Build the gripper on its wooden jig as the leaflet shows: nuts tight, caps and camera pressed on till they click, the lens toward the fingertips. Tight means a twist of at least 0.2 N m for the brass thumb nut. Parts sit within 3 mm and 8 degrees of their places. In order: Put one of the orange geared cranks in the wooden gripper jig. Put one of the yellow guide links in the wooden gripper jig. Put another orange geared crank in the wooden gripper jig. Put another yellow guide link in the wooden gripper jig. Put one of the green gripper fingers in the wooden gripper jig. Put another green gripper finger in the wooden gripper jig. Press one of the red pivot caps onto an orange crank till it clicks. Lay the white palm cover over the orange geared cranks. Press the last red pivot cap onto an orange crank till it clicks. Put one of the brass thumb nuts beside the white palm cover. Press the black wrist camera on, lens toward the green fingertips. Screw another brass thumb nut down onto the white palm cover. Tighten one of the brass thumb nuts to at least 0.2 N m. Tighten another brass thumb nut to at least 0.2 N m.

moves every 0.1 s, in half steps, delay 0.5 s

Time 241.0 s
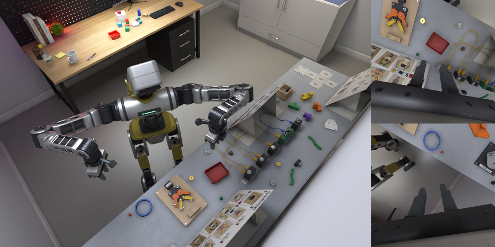C551 R389744382500600500486500401030e327708414 L516745411500600500564500577030e557714464

B480501420
B479502418
L500500500 B479502416
B479502416
B479501416
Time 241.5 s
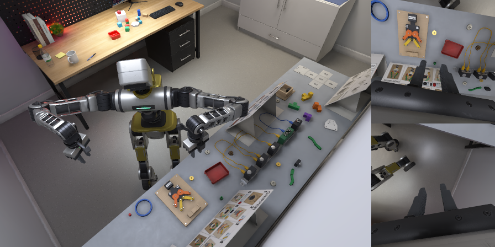C551 R358744410500600500456500410030e311709455 L488744400500600500584500554030e546714441

B479501417
B480501419
B480502421
B481502424
B482501428
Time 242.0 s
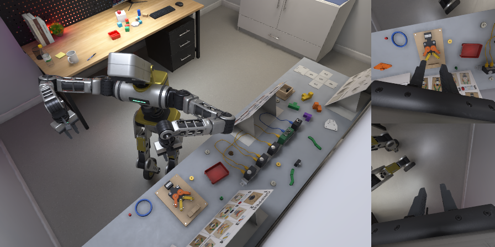C551 R337744448500600500431500428030e306709505 L457744398500600500597500526030e525714419

B483501432
B484501437
B486501442
R501498497 L502500499 B487500448
B489500455
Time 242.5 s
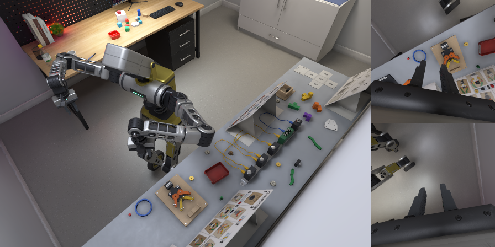C551 R329744486500600500413500451030e316709551 L430744404500600500600500497030e500714405

B490500462
B492501469
R501500497500498500500 B494500476
L502502499 B496500483
R499502498 L502502499 B498500491
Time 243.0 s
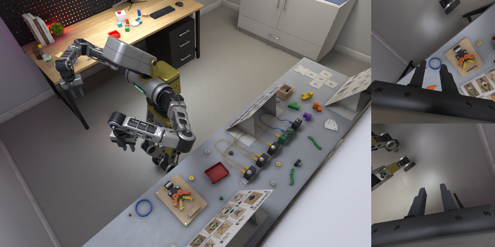C551 R330744512500600500405500468030e331708581 L414744413500600500598500479030e481714400

B498500498
L501500497 B493500500
B486500500
B478500500
B471500500
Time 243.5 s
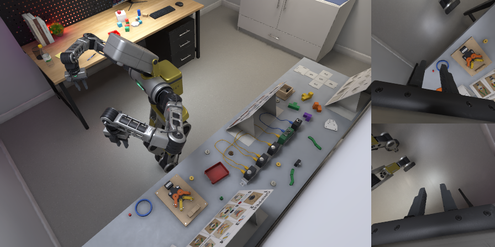C551 R332744523500600500403500475030e338708592 L408744417500600500596500471030e474714399

B464500500
B458500500
B452500500
B447500500
B442500500
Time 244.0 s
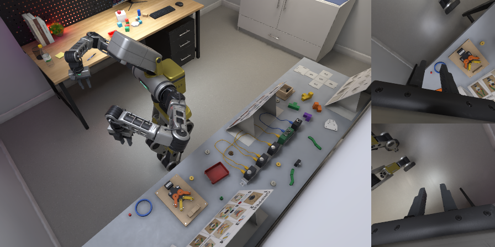C551 R339744527500600500403500475030e345708597 L415744422500600500596500471030e481714404

B438500500
B434500500
B432500500
B430500500
B428500500
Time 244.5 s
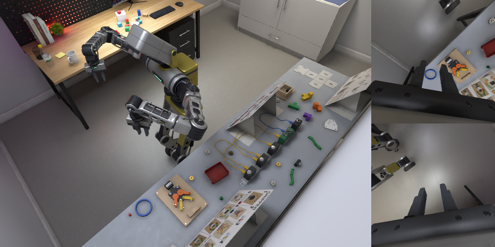C551 R361744543500600500403500474030e367708612 L437744438500600500596500471030e502714420

B427500500
B428500500
B429500500
B431500500
B434500500
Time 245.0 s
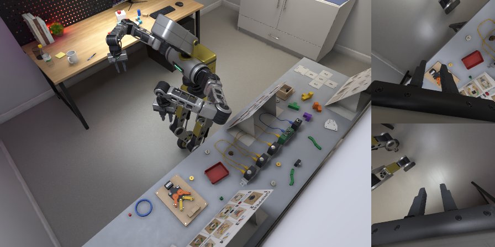C551 R394744567500600500403500475030e397708634 L471744462500600500596500471030e533714442

B437500500
B441500500
B445500500
B450500500
B456500500
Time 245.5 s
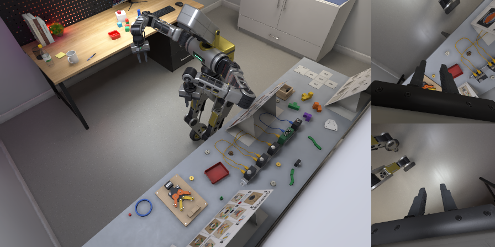C551 R425744589500600500403500475030e428708656 L501744484500600500596500471030e564714464

B463500500
B470500500
B476500500
B483500500
B491500500
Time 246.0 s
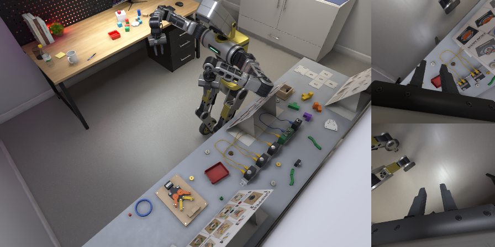C551 R446744604500600500403500475030e451708673 L522744499500600500596500471030e587714481

B498500502
B503500509
B506500520
B508500532
R501500497 B510501542
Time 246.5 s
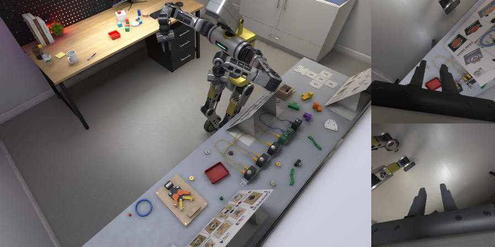C551 R455744611500600500403500475030e461708680 L531744506500600500596500471030e596714488

L502500499 B513501552
B516501560
R499500498 B517501567
R499500498 B518501572
L502500499500498500500 B520501576
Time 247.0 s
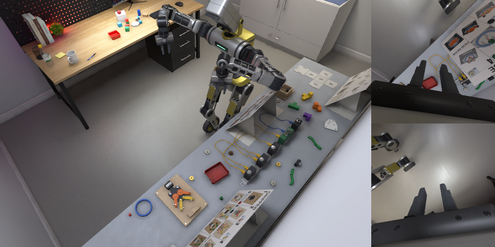C551 R452744596500600500407500464030e452708668 L540744500500600500598500481030e605714488

B521501578
R499500498 B521502579
B520502578
B519501575
B518501570
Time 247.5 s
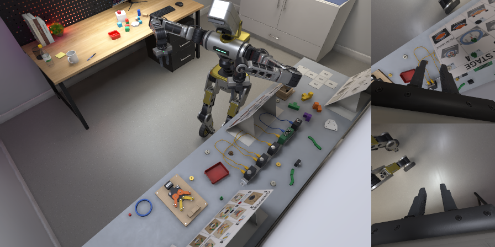C551 R454744559500600500419500441030e435708630 L563744489500600500600500509030e628714495

B516501564
B515501556
R501500502 B512501548
B510500538
R499500503 B507500528
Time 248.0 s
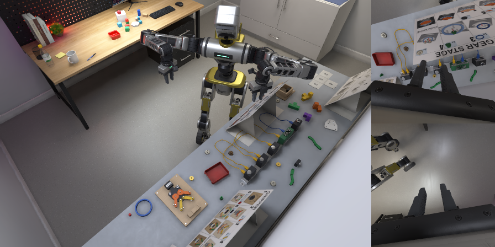C551 R465744522500600500439500421030e428708584 L590744486500600500593500536030e651714510

L498500501 B504500516
L497500499500502500500
R499498503
hold
hold
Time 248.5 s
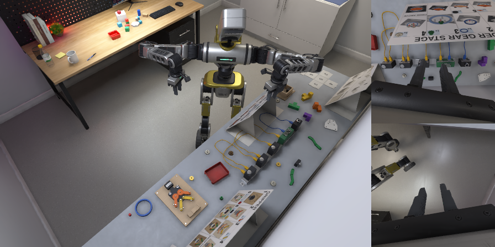C551 R475744505500600500451500413030e430708557 L604744487500600500587500549030e662714521

hold
L510508498500490500500
L522516496500478500500
L541532491500460500500
L557546487500444500500
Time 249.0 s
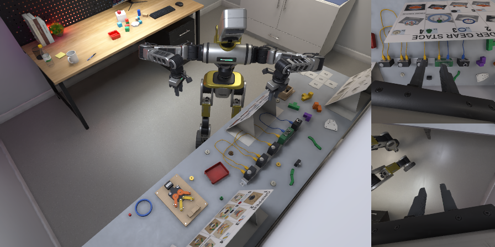C551 R476744504500600500452500412030e430708556 L605744487500600500587500549030e663714522

L575558483500428500500
L585564481500416500500
L589568481500412500500
L591568481500412500500
L591568481499412498500
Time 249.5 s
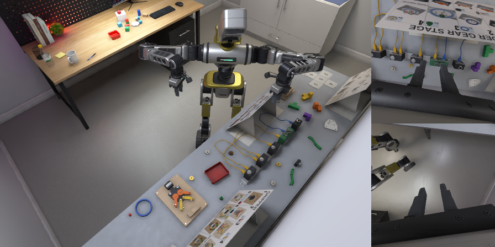C551 R476744504500600500452500412030e430708556 L615752484500600500565500576030e667718527

L589568481499412498500
L589568481499412498500
L590568479500412500500
L590568479500412500500
L588568479499412498500
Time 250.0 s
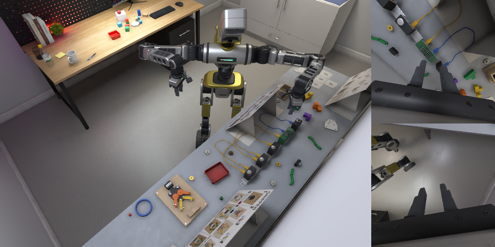C551 R476744504500600500452500412030e430708556 L637769479500600500496500600030e675727539

L589568481499412498500
L589568481499412498500e496502491
Re499494503 L585564481497416499500e493502481
L578562481498422501500e492508473
L562558483500436500500e489510472
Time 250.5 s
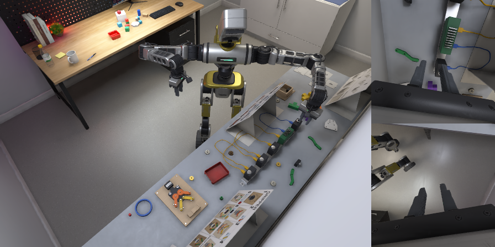C551 R476744504500600500452500412030e430708556 L663790473500600501418500558030e677731544

L544554488499454498500
L522550492497476499500
L508548499500490500500
L502536499500498500500
L499522498
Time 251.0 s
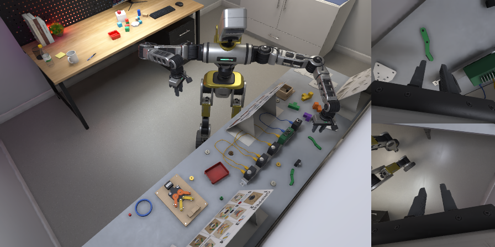C551 R476744504500600500452500412030e430708556 L684807469500600501400500492030e675732539

L499510498
hold
L500500500
hold
hold
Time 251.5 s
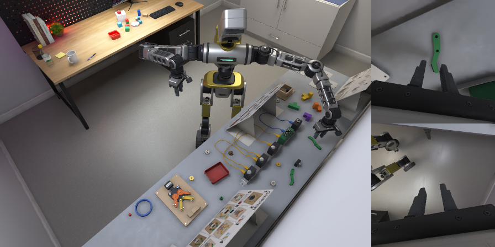C551 R476744504500600500452500412030e430708556 L686816468500600500401500484030e673735534

L497504499
L495512498
L495516498500502500500
L495520498
L497524497
L499528498
L500530500
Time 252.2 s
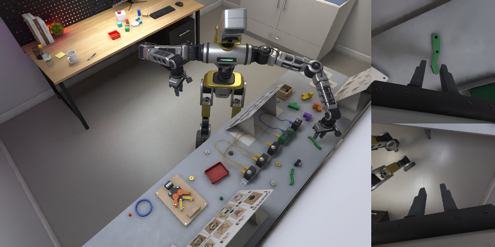C551 R476744504500600500452500412030e430708556 L686818468500600500401500484030e673736534

L500530500
L500522500
L500514500
hold
hold
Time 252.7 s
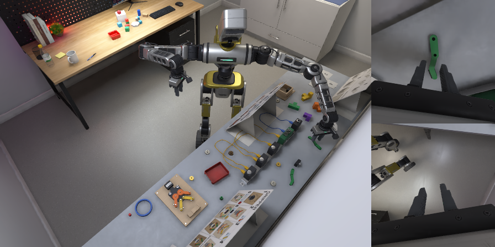C551 R476744504500600500452500412030e430708556 L685824468500600500401500485030e671738531

L500500500500500500470
hold
hold
hold
hold
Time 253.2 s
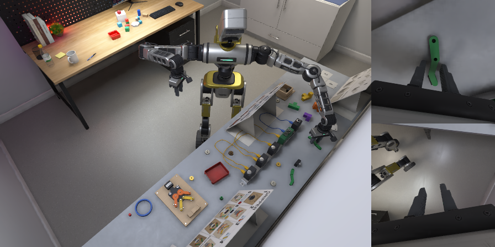C551 R476744504500600500452500412030e430708556 L685828468500600500401500485030e670740530

hold
L500490500
L500476500
L500452500
L498434501
L492420501
L482418504
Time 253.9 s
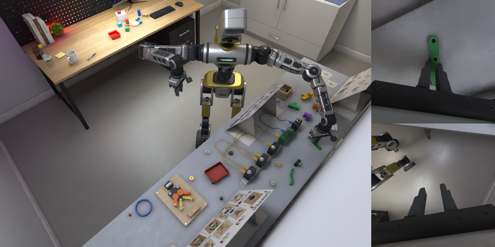C551 R476744504500600500452500412030e430708556 L685826468500600500401500485012e670740530

L465420509
L445426514
L425428517
L412428521
L403428521
